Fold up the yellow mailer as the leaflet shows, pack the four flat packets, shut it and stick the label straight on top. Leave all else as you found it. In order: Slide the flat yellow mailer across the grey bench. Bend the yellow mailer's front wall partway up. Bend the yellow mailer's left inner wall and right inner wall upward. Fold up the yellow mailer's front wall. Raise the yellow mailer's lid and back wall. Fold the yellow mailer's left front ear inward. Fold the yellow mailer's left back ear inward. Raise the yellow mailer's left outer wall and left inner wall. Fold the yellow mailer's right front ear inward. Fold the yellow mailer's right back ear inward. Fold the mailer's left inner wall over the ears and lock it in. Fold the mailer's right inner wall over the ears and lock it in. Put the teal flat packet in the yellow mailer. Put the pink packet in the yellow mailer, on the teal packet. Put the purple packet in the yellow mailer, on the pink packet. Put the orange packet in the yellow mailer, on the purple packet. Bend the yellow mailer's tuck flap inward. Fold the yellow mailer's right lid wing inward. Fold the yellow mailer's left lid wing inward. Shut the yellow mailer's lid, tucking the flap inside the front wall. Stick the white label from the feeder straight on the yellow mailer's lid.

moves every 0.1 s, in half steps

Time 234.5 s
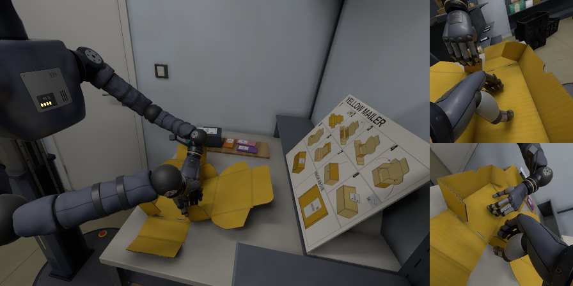C528 R478627369521598499505500600026t515527625i521567625m504568626r488568622l472570609e398585317 L466639405469595491493508599060t518491624i521417626m504416625r488415621l473417611e425591486

R503526500
hold
hold
Rt500505500i500496500m500495500r500496500l501495500
Rt500506500i500495500m500494500r500495500
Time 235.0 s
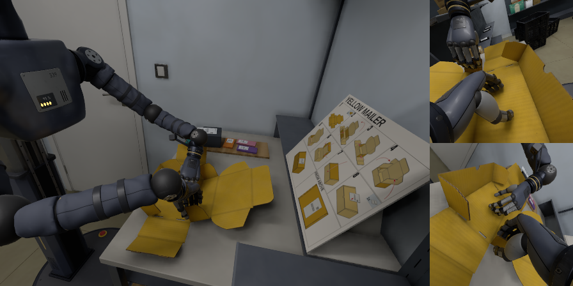C528 R478629369521598499505500600024t515528625i521566626m504567626r488567622l472569610e397586318 L466639405469595491493508599060t518491624i521417626m504416625r488415621l473417611e425591486

Rt500506500i500495500m500494500r500495500l500494500
Rt500505500i500494500m500494500r500495500l500494500
Rt500505500i500495500m500494500r500495500l500494500
Rt500505500i500494500m500494500r500495500l500494500
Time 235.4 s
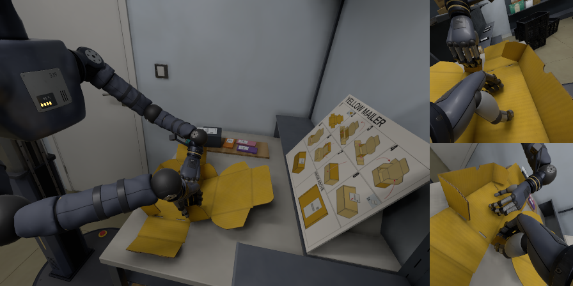C528 R478629369521598499505500600011t515534625i521560626m504559626r488561622l472562610e397586318 L466639405469595491493508599060t518491624i521417626m504416625r488415621l473417611e425591486

Rt500505500i500494500m500494500r500495500l500494500
Rt500505500i500494500m500494500r500495500l500494500
Rt500505499i500495499m500496499r500495500
Rt500505498i500498499m500499499r500493500l500495500
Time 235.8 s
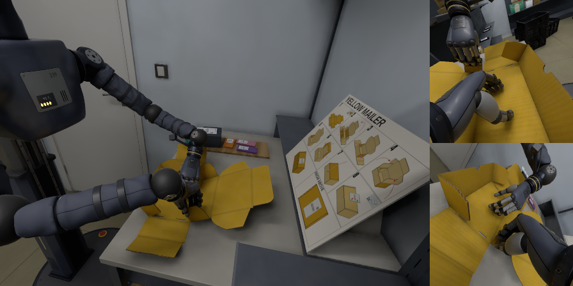C528 R478629369521598499505500600000t515538625i521554626m504553626r488554622l472554610e397586318 L466639405469595491493508599060t518491624i521417626m504416625r488415621l473417611e425591486

Rt501510496i499496498m500499498
Rt501513495i499495497m500497498
Rr500497499
Ri500494498r500496498l500499499
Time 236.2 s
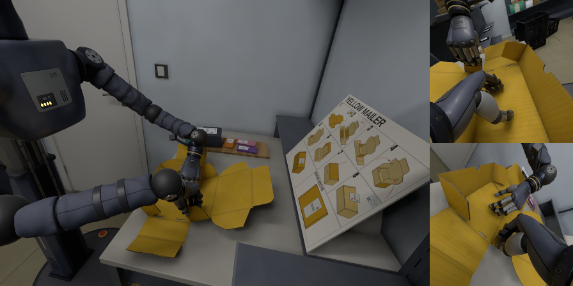C528 R478629369521598499505500600000t515540624i521554625m504553625r487551623l472551610e397586318 L466639405469595491493508599060t518491624i521417626m504416625r488415621l473417611e425591486

hold
R491508502
R475514503
R466522505
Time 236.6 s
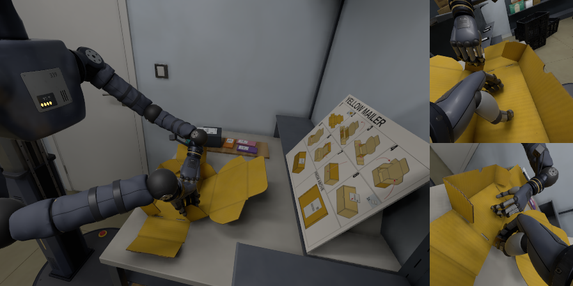C528 R475630370522598499505500600000t514539624i521553625m504552625r487551622l472550609e395587317 L466639406469595491494508599060t518491624i521417626m504416625r488415621l473417611e425591486

R465530506500500503500
R471538504
R475544503
R483544500
